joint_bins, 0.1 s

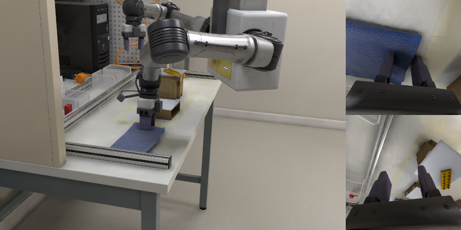R joints 115 78 -101 130 -77 97 -47, 363 -357 216, 0 0 -100, -99 -17 0, 54. L joints 102 22 -124 123 80 -66 70, 391 90 16, 7 11 -99, -51 -85 -13, 37. Torso joints 300. Base. Camera 650 1328 521, -26 -90 -34, -96 26 3

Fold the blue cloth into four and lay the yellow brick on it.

128 128 128 128 128 128 128 146 128 128 128 128 128 128 128 2 128 128 128 128
